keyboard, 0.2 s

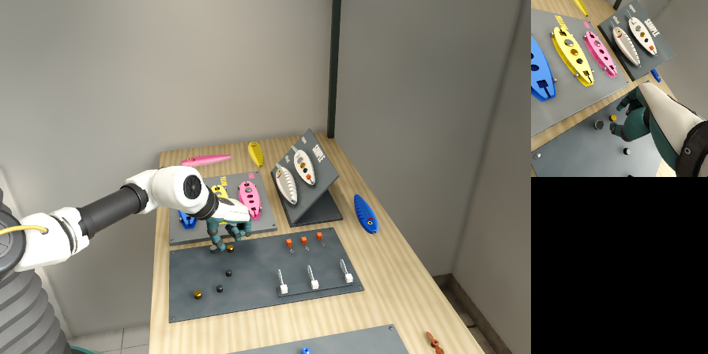R -102 617 724, 0 100 0, 76 0 64, 15, tips 15 26 124, 15 68 126, 6 44 74, -10 40 66, -22 39 60. Base. Camera 646, -2 53 85, 100 4 0

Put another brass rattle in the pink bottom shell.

> f9 x1
